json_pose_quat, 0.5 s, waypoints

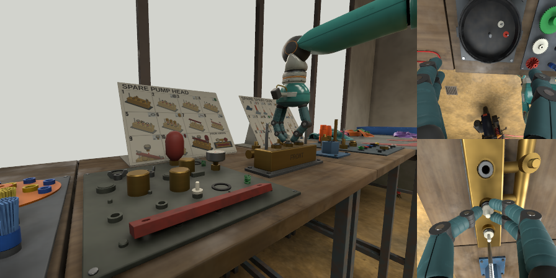R 454 -533 81, 4 0 -100, 100 0 4, 9, tips 0 -14 145, 12 12 146, -12 12 146. L 400 484 192, 0 0 -100, 0 -100 0, 126, tips 0 75 145, 12 -74 147, -12 -74 147. Base. Head -34 6. Camera 162 -52 127, 82 -56 -10, -57 -82 0
{"right": {"position": [0.454, -0.533, 0.081], "rotation": [0.013, 0.706, 0.708, 0.013], "gripper": 0.009, "thumb": [0.000, -0.014, 0.145], "index": [0.012, 0.012, 0.146], "middle": [-0.012, 0.012, 0.146]}, "left": {"position": [0.400, 0.484, 0.192], "rotation": [0.001, -1.000, 0.000, 0.001], "gripper": 0.126, "thumb": [0.000, 0.075, 0.145], "index": [0.012, -0.074, 0.147], "middle": [-0.012, -0.074, 0.147]}, "base": [0.000, 0.000, 0.000], "head": [-0.601, 0.101]}

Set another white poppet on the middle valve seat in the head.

{"right": {"position": [0.454, -0.533, 0.080], "gripper": 0.000, "thumb": [0.000, -0.010, 0.143], "index": [0.012, 0.007, 0.145], "middle": [-0.012, 0.009, 0.145]}}
